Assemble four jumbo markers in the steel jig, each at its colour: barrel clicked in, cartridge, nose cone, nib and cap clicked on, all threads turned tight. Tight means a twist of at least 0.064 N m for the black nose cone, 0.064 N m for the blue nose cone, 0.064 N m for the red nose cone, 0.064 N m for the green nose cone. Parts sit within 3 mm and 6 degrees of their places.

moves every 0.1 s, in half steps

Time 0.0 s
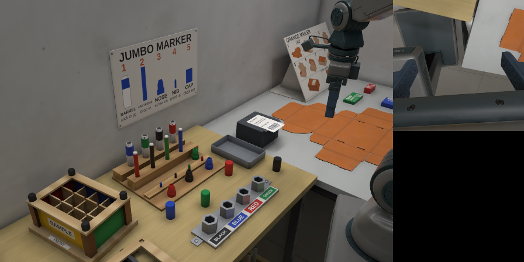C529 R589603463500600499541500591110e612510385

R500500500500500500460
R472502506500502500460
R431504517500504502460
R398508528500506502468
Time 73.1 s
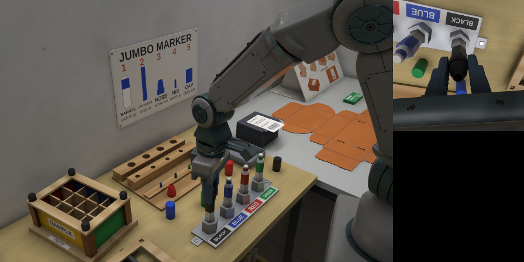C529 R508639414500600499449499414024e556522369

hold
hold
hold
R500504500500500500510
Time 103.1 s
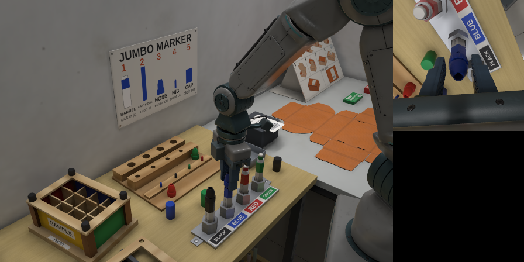C529 R520638427500600500547500412033e565516386

R500500500500382500500
R500500500502382500500
R500498500502384500500
R500498500500384500500
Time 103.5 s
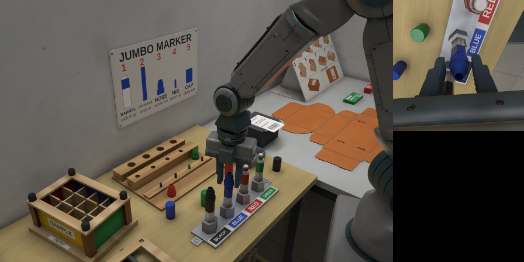C529 R520638427500600500597500475033e568515391

R500500500500384500500
R500502500500384500500
R502500500500384500500
R500500500500382500500
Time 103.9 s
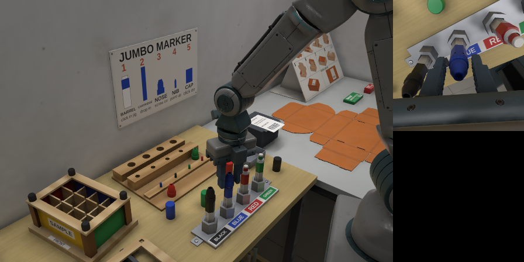C529 R520638427500600500584500554033e569515394

R498500500500382500500
R500500500502384500500
R500500500502384500500
R502500500500382500500
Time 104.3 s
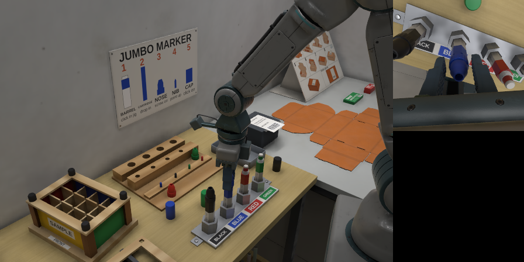C529 R520638427500600500528500596033e571514397

R500500500500382500500
R500500500500384500500
R500500500500384500500
R500500502500384500500
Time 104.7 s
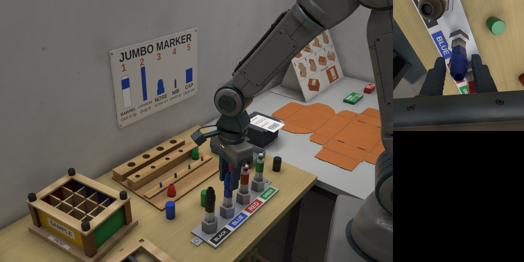C529 R520638427500600500440500580033e572514400

R500500500500384500500
R500500500502382500500
R500500500502382502500
R500500500500384502500
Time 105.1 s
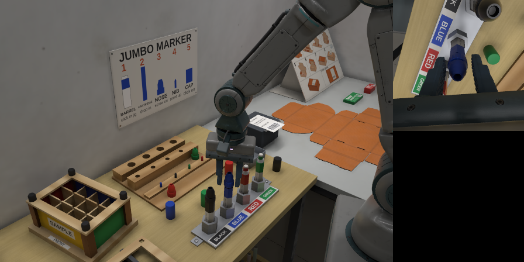C529 R520638427500600500400500510033e574514403

R502500500500384500500
R500500500500382500500
R500500500500382500500
R500500500502392500500
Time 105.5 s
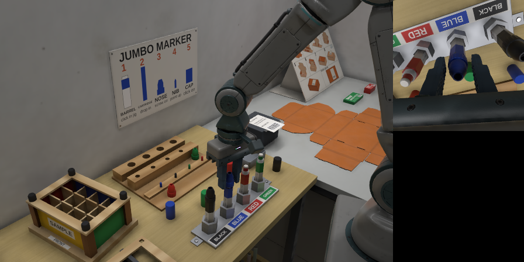C529 R520638427500600499426500433033e575514406

R500500500502430500500
R500500500500470500500
hold
hold
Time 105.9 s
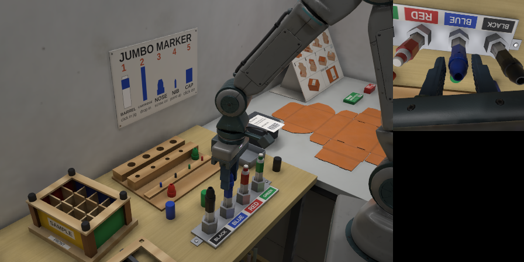C529 R520638427500600500450500413033e576515407

hold
R500500500500502500488
hold
hold
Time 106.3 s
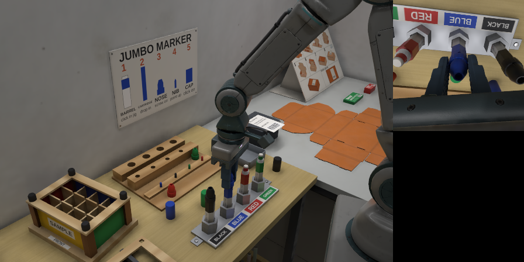C529 R520638427500600500450500414023e576515407

hold
R500500500500524500500
R500502500500568500500
R500502500500602500500
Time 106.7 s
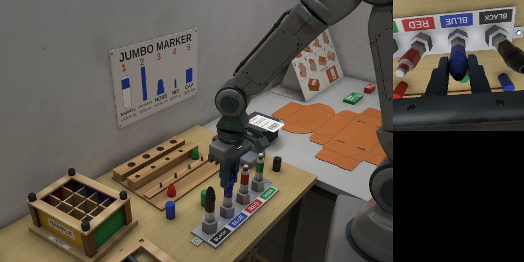C529 R520638427500600500426500432024e575515406

R500504500500616500500
R500504500498618500500
R500504500498618500500e488500481
R500504500500616500500
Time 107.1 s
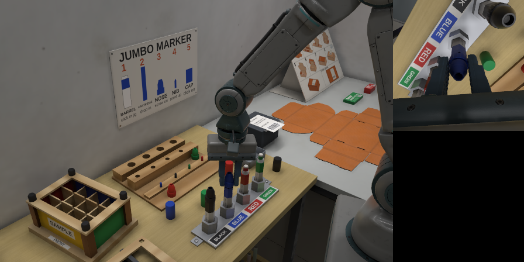C529 R520639428500600499400500508024e574514403

R500504498500616500500
R500504500500618500500
R500504500498618500500
R500504500498618500500
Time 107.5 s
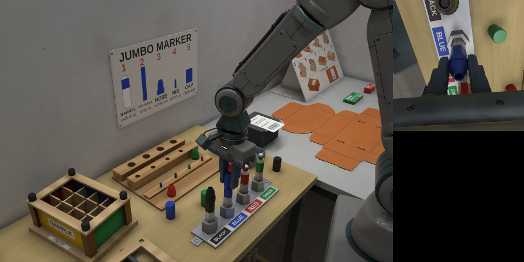C529 R520639427500600500438500579024e572514400

R500504500498616500500
R500504500500616500500
R498504500500618500500
R498504500498618500500
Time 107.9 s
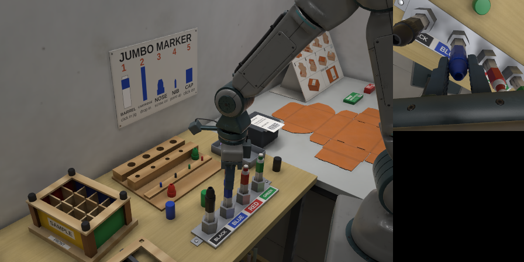C529 R520639427500600500516500599024e571514397

R498504500498618500500
R500504500498616500500
R500504500500616500500
R500504500498618500500
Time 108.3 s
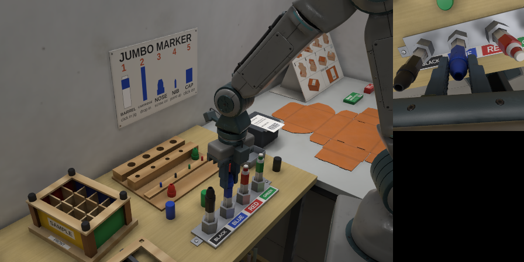C529 R520639427500600500577500564024e569515395

R500504500498618500500
R500504500498618500500
R500504500500618500500
R500504498500616500500e482504475
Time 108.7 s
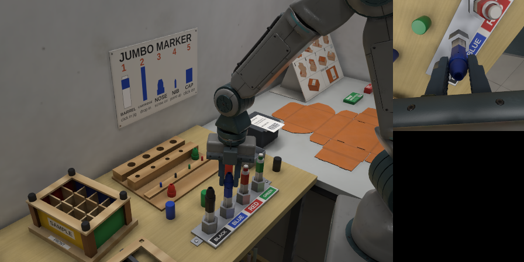C529 R520639427500600500597500476024e568515392

R500504498498616500500
R500504500498618500500
R500504500500618500500
R500504500500618500500
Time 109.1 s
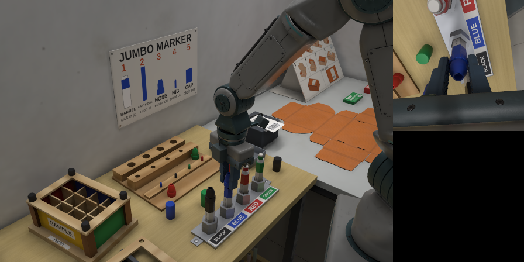C529 R520639427500600500549500413024e564516387

R500504500500616500500
R500504500498616500500
R500504500500618500500
R500504500500618500500
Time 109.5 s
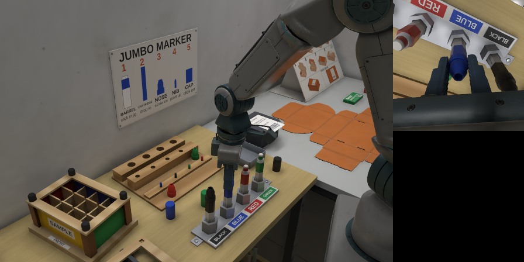C529 R520639427500600500468500405024e561518381

R502504500500618500500e461528441
R500504500500592500500e457532435
R500504498500548500500
hold
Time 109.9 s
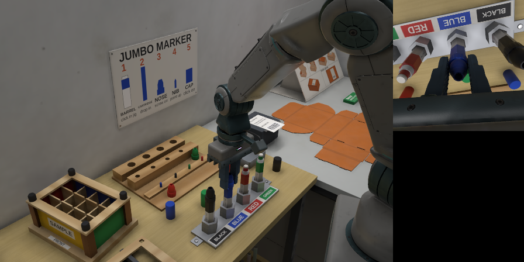C529 R520639427499600500425500434024e555522371

hold
hold
R500504500500500498509
hold
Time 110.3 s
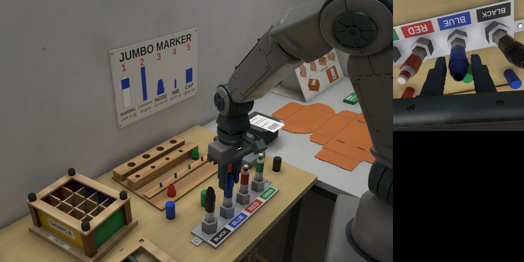C529 R520639427500600500425500434033e555522371

R500502500500498500500
R500500500
R500498500500474500500
R500498500500432500500
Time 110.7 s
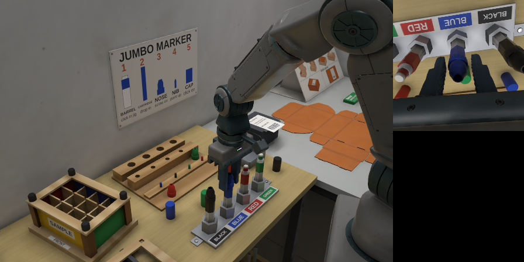C529 R520639427500600500434500425033e555522372

R500498502500398500500
R502498502500384500500
R500498500500382500500
R500498498500384500500
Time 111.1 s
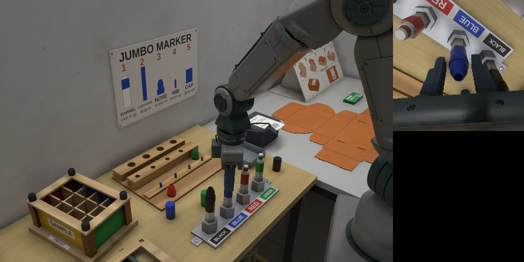C529 R520639427500600500508500400033e560518380

R500498500500384500500
R500500500500384500500
R500500500500384502500
R500500500500384502500
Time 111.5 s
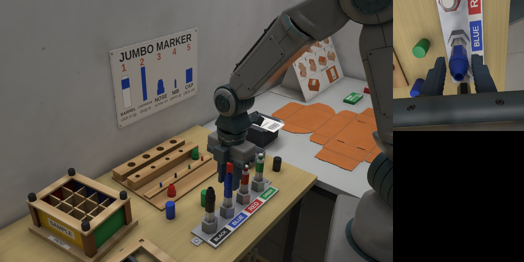C529 R520639427500600500578500438033e564516386

R500498500500382500500
R500500500502382500500
R500500500500384500500
R500500500500384500500
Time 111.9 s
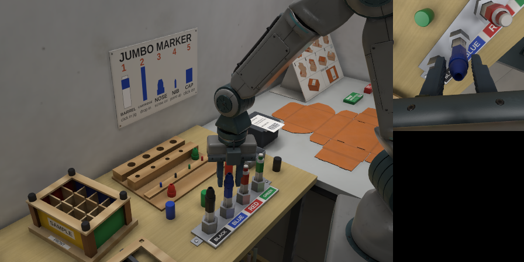C529 R520639427500600500599500516033e567515391

R500500500500384500500
R500500500502384500500
R500500500500384500500
R500500500500382500500
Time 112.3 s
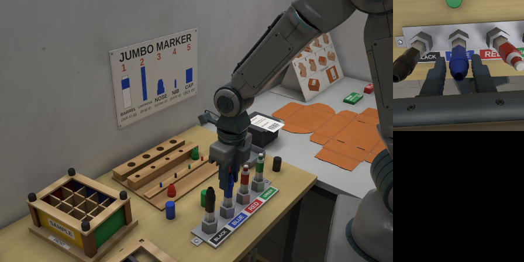C529 R520639427500600499556501583033e569515395

R500500500500382500500
R500500500502384500500
R500500500502384500500
R500500500500384500500e505500508
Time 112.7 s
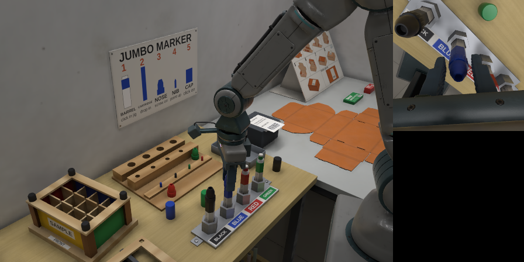C529 R520639427500600500477500597033e571514398

R500500500500382500500
R500500500500382500500
R502500502500384500500
R502500500500384500500
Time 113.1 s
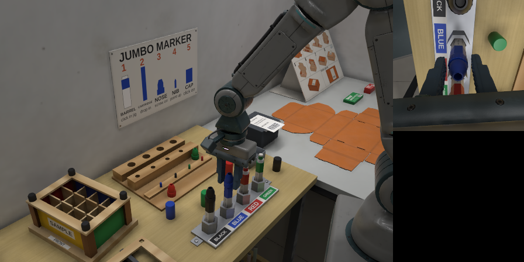C529 R520639427500600499418500558033e572514400

R500500500500384502500
R500500500502382502500
R500500500502382500500
R500500500502384500500
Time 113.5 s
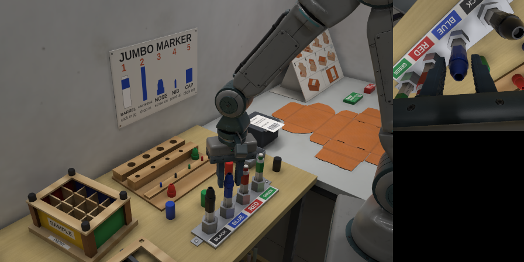C529 R520639427500600500402500479033e573514403

R498500500500384500500
R500500500500384500500
R500500500500408500500
R500500500500452500500
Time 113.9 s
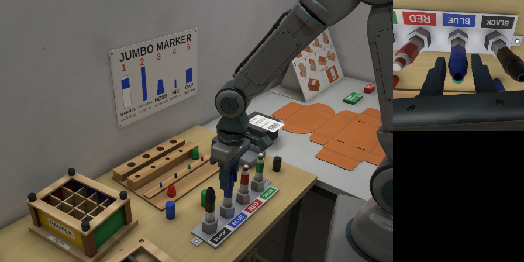C529 R520639427500600500444500417033e575514406

R500500500500486500500
hold
hold
R500500500500500500489
hold
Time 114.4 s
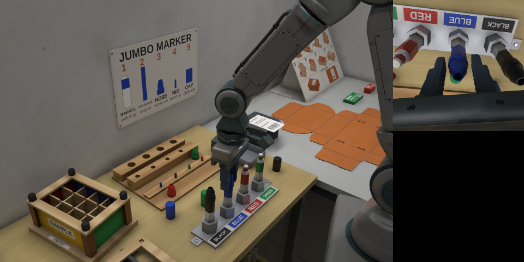C529 R520639427500600500450500414033e575515406

hold
hold
R500500500500524500500
R500500500500566500500
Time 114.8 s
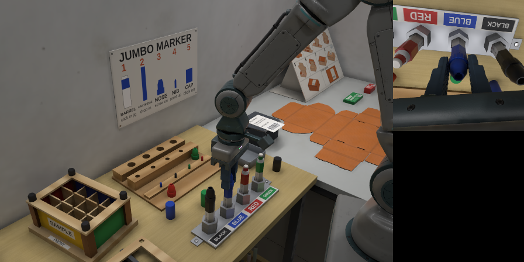C529 R520639427500600500445500416024e574515406

R500502500498598500500
R500504500498610500500
R500504500500612500500
R500504500500614500500
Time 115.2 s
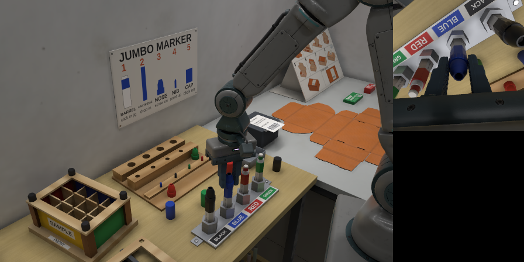C529 R520639427500600499407500464024e573514403

R500504500500614500500e488500481
R500504500498614500500
R500504500498612500500
R500504500498612500500
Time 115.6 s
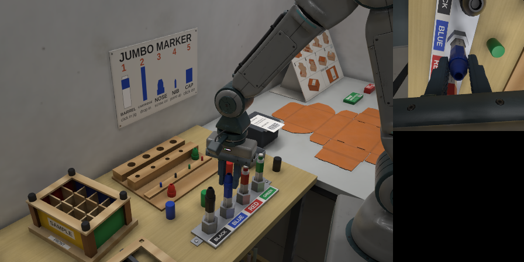C529 R520639427499600500414500551024e572514400

R500504500500612498500
R500504500500612498500
R500504500500612500500
R500504500498614500500
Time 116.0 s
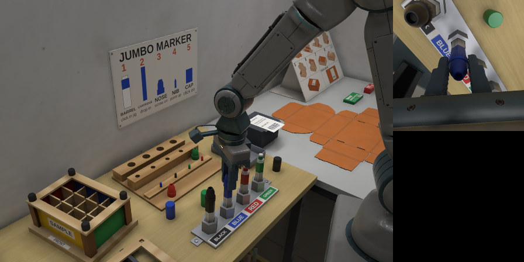C529 R520639427500600500476500597024e570514397

R500504500498614500500
R500504500500612500500
R500504500500612500500
R500504500498612500500
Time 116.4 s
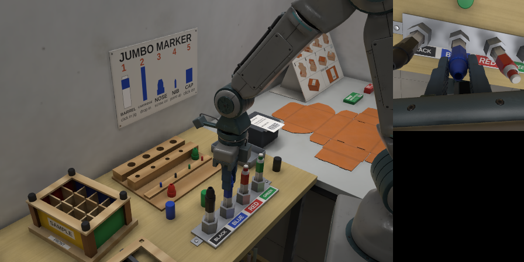C529 R520639427500600500552500585024e569515395

R500504500498614500500
R500504500500612500500e484504477
R500504500500612500500
R500504500498612500500
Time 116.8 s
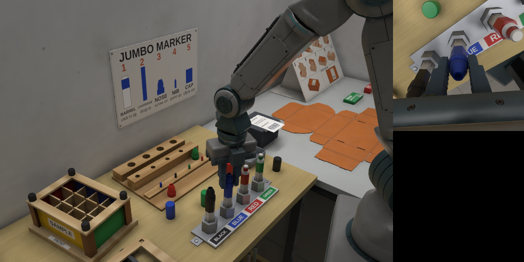C529 R520639427500600500597500523024e566515391

R500504500498614500500
R500504500498614500500
R500504500500612500500
R500504500500612500500
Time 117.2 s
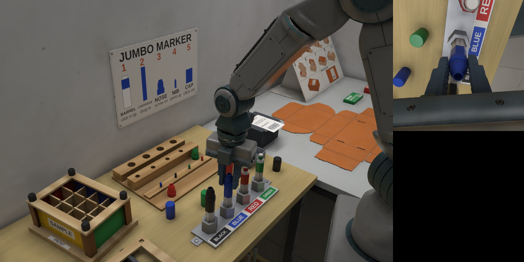C529 R520639427500600500584500446024e564516387

R500504500500612500500
R500504500498612500500
R500504500498612500500e475514464
R500504500500614500500
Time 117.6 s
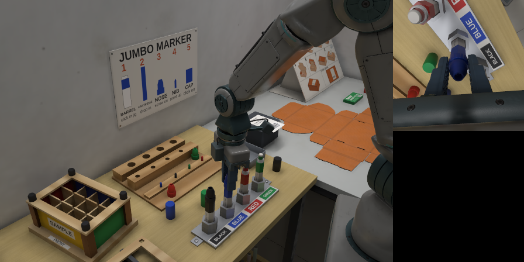C529 R520639427499600499521499402024e560518381

R500504500500614498500
R502502500500614500500
R500502500500590500500
R502502500500546500500
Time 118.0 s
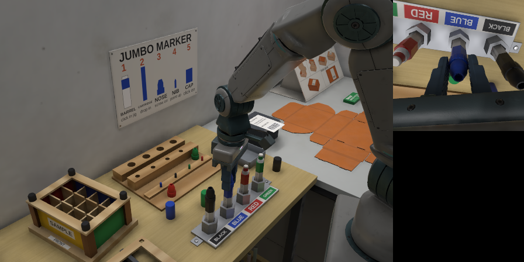C529 R520640427499600500449500414024e556521373

R500502500
hold
hold
R500502500500500500515
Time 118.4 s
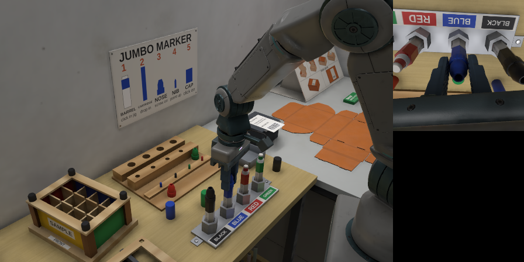C529 R520640427500600500444500417024e555522372

hold
hold
hold
R500480500
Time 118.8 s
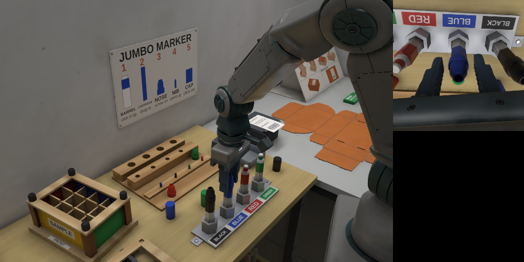C529 R520640427499600500444500417039e555522372

R500444500
R492424505500484500500
R481432512500454500500
R463462519500424498500
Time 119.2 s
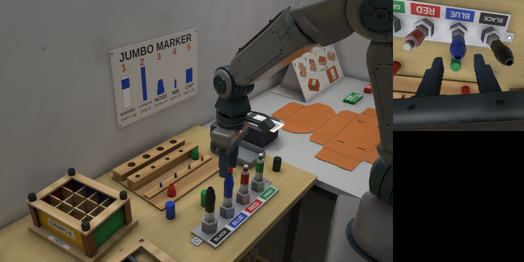C529 R519628428499600500456499410039e563518373

R452494526500404498500
R444516528500394500500
R442524529500390500500
R444528528500390502500
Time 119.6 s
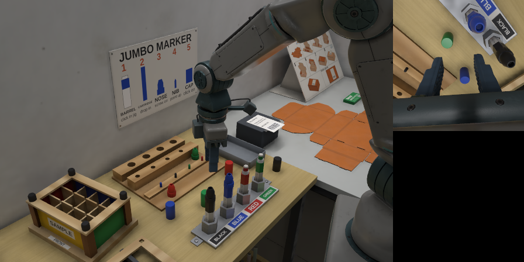C529 R508629434500600500526499403039e556520381

R446530526500390502500
R448532526500390502500
R448534526500390500500
R450536526500390500500
